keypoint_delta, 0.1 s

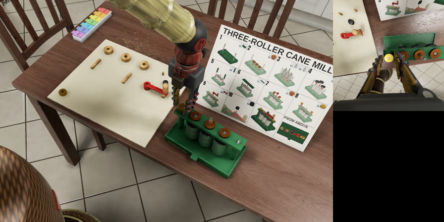R 62 740 546, 0 100 0, 79 1 -61, 36. Camera 898, 1 82 57, 100 -1 0

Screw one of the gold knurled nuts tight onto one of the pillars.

R499496500492501482511500518
